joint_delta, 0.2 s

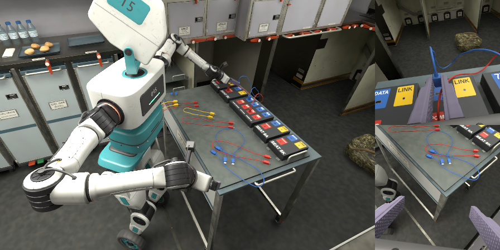R joints 127 72 -123 107 -46 67 120, 429 -228 1068, 6 63 -78, 99 -10 0, 128. L joints 70 103 -108 92 -1 -25 -68, 391 774 907, 63 58 -52, 68 -73 0, 15. Torso joints 385. Base. Camera 556 -713 1728, -26 72 -64, 94 35 1

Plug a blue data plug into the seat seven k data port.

L499499497499497500505485 B500500500
